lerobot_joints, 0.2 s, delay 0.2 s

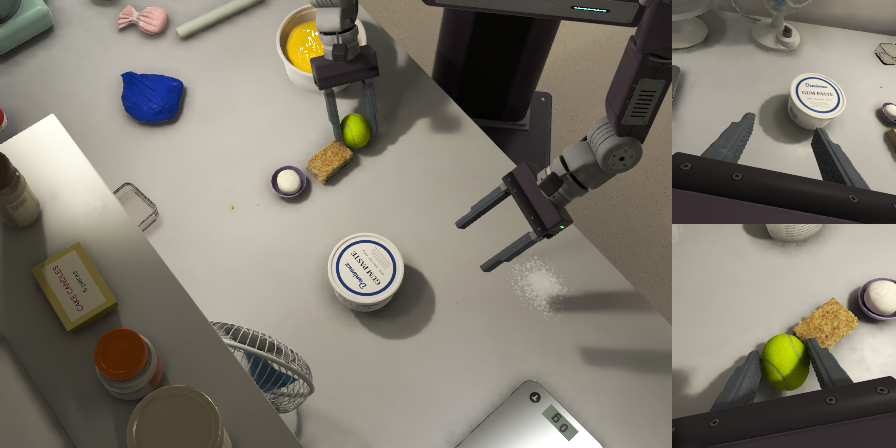R joints 60 71 141 127 50 -42, 297 -277 803, 56 25 -79, 40 -92 0, 56. L joints -11 57 99 113 37 28, 550 -56 919, 41 -65 -64, -84 -54 0, 71. Torso joints 712. Camera 1149 -216 2232, -42 -5 -91, -13 99 1
{"right_j1.pos": 60.1, "right_j2.pos": 71.0, "right_j3.pos": 140.6, "right_j4.pos": 127.4, "right_j5.pos": 50.4, "right_j6.pos": -42.4, "right_grip.pos": 51, "left_j1.pos": -10.9, "left_j2.pos": 57.3, "left_j3.pos": 99.5, "left_j4.pos": 112.6, "left_j5.pos": 37.2, "left_j6.pos": 28.2, "left_grip.pos": 65, "t1.pos": 712.3}

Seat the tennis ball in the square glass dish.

{"right_j1.pos": 64.6, "right_j2.pos": 68.0, "right_j3.pos": 142.1, "right_j4.pos": 120.5, "right_j5.pos": 50.6, "right_j6.pos": -40.7, "right_grip.pos": 46, "left_j1.pos": -10.9, "left_j2.pos": 57.2, "left_j3.pos": 99.6, "left_j4.pos": 112.7, "left_j5.pos": 37.2, "left_j6.pos": 28.1, "left_grip.pos": 65, "t1.pos": 712.4}
